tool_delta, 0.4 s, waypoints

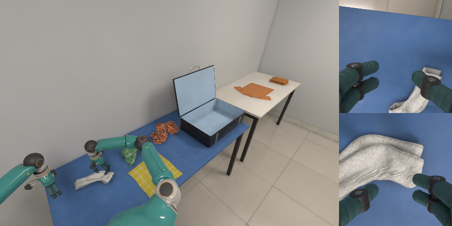R -463 918 675, 1 100 0, 100 -1 -9, 42, tips 0 -30 146, 12 29 146, -12 29 146. L -611 808 482, 0 100 1, -70 -1 72, 40, tips 0 29 146, 12 -28 146, -12 -28 146. Base. Camera 1011, -1 56 83, 100 1 0

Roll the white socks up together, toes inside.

R504497567495500504497t500501500i500499500m500499500 L500500500t500500500i500500500m500500500 B500500500
